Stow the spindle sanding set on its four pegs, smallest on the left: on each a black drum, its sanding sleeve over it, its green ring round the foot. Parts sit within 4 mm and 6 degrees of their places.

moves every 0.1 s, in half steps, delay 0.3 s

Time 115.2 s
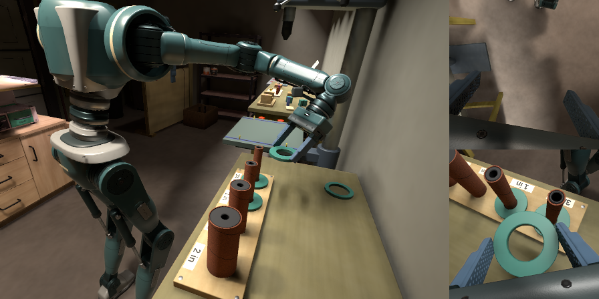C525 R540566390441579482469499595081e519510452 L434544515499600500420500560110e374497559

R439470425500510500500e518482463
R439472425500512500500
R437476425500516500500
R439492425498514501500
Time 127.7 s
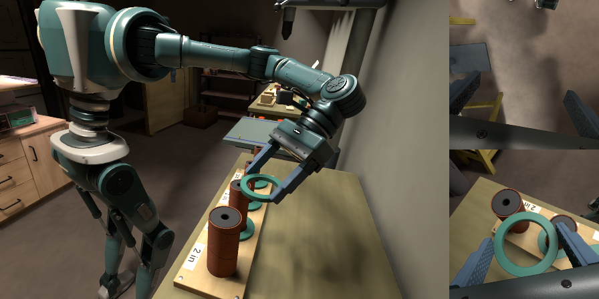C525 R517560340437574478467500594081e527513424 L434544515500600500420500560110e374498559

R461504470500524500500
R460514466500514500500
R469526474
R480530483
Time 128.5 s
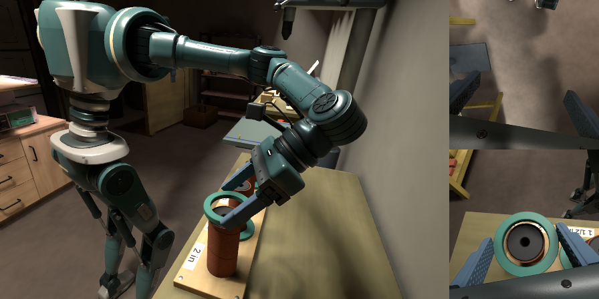C525 R502564329433574500500500600081e526513403 L434544515500600500420500560110e374498559

R500504500
R499508498503500501500
R499508498
R497510499501500502500
R500514500
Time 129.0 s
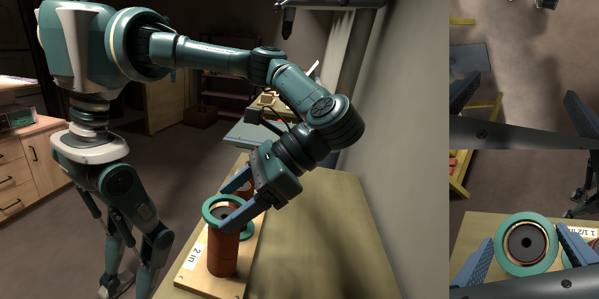C525 R502565329433574500499500600081e526513402 L434544515500600500420500560110e374498559

R500518500
R500530500
R500542500
R500560500
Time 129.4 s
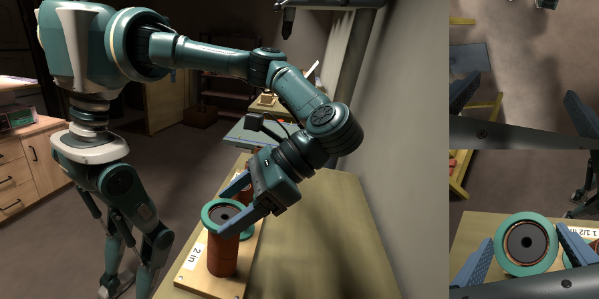C525 R502568329432573500499499600081e526514401 L434544515500600500420500560110e374498559

R499574498
R499584498
R500586500
R500566500
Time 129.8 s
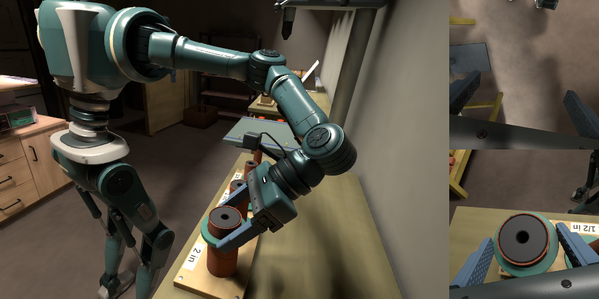C525 R502576329432573501500499600081e525516400 L434544515500600500420500560110e374498559

R502542499
R502522499
R500512500
hold
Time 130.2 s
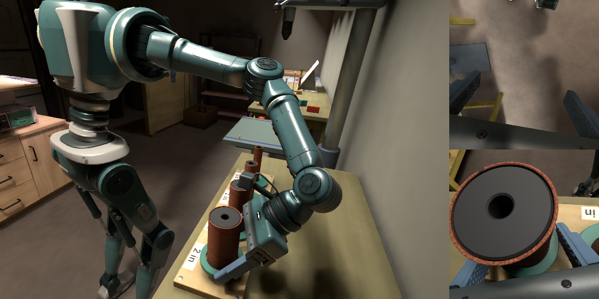C525 R502594329432573501500499600081e523521394 L434544515500600500420500560110e374498559

hold
R500502500
hold
hold
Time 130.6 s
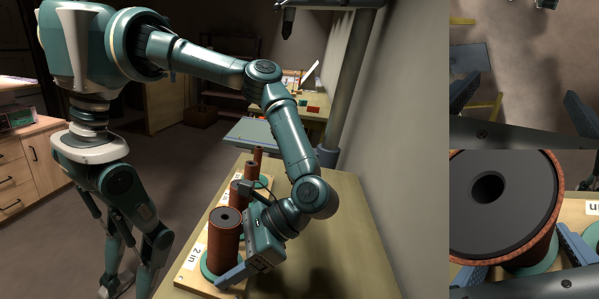C525 R502596329432574500500499600081e523521393 L434544515500600500420500560110e374498559

hold
R500500500
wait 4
R500500500500500500510
hold
hold
hold
R504492499
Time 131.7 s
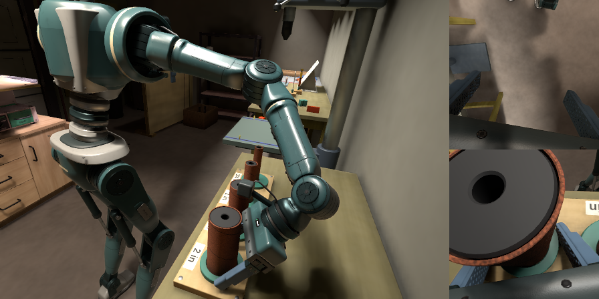C525 R502596329432574500500499600090e523521393 L434544515500600500420500560110e374498559

R509472501
R509448503
R501424504
R485410505502500499503
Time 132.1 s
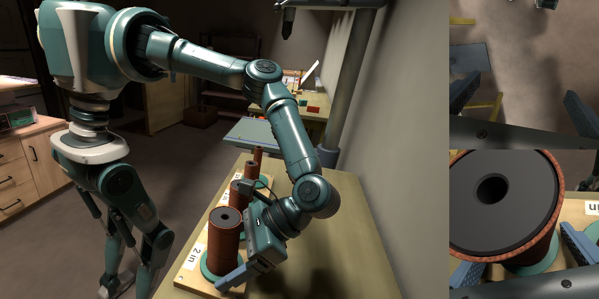C525 R503593328432574500500499600091e523520394 L434544515500600500420500560110e374498559

R468410510
R450416515501500502503
R437426520499500503500
R431436519498500501504
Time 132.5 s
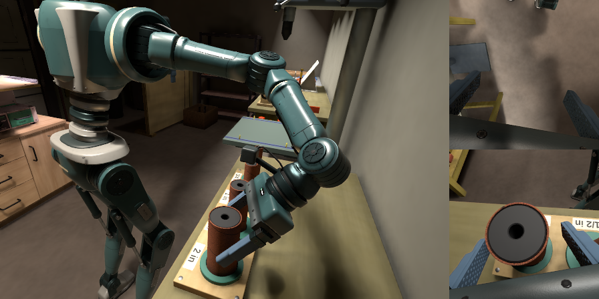C525 R500575330433574501499499600094e526515401 L434544515499600500420500560110e374498559

R433444519
R440454516
R450468515
R466480511
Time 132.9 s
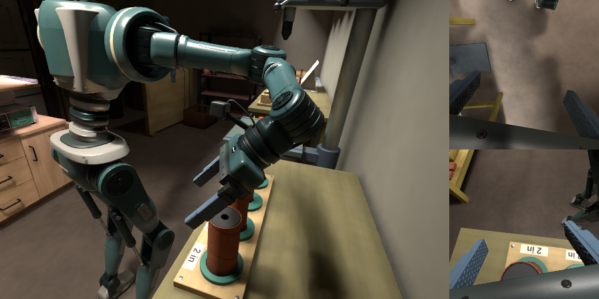C525 R486561334433574499499500600101e527512409 L434544515499600500420500560110e374498559

R485490505
R496498501
hold
hold
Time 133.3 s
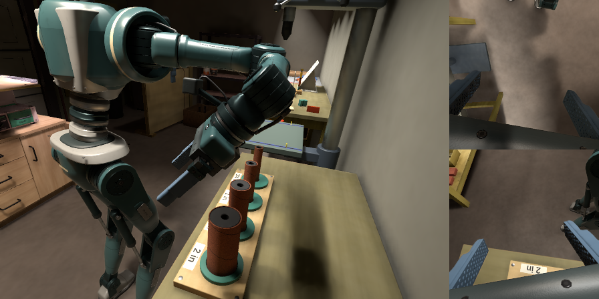C525 R478556336433574500499500600101e527511411 L434544515500600500420500560110e374498559

hold
hold
hold
hold
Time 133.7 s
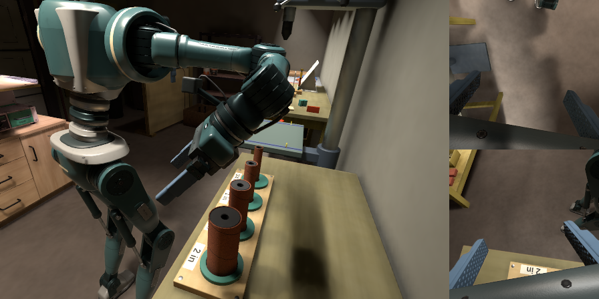C525 R478556336432574500499500600101e527511411 L434544515500600500420500560110e374498559

hold
hold
hold
hold
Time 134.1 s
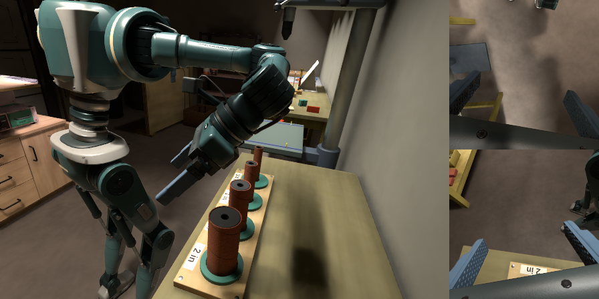C525 R478556336432573500499500600101e527511411 L434544515500600500420500560110e374498559

hold
hold
hold
hold
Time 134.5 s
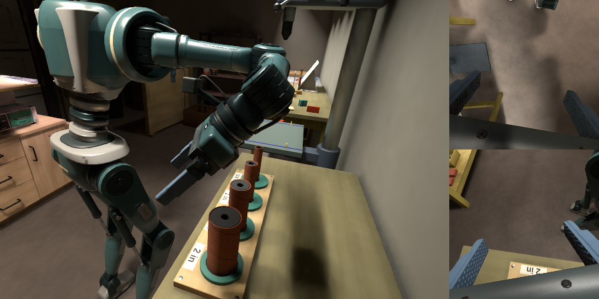C525 R478556336432573500499500600101e527511411 L434544515500600500420500560110e374498559

done
